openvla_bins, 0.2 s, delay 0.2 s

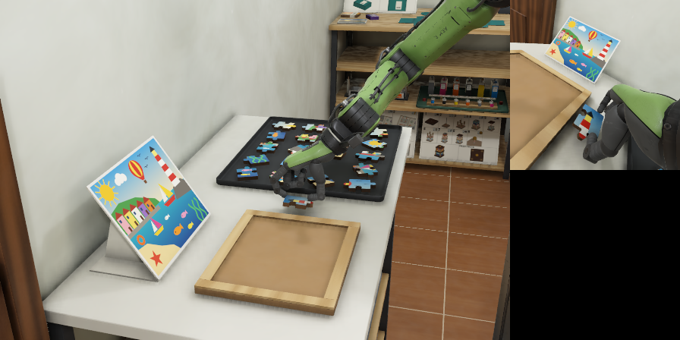R 90 67 1318, -12 97 23, -98 -14 11, 28, tips 16 18 107, 16 76 108, 6 45 64, -10 42 57. Base. Camera 623, -3 -91 -40

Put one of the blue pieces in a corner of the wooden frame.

116 123 116 139 147 123 33 128 128 128 128 128 128 128 128 128 128 128 128 128 128 128
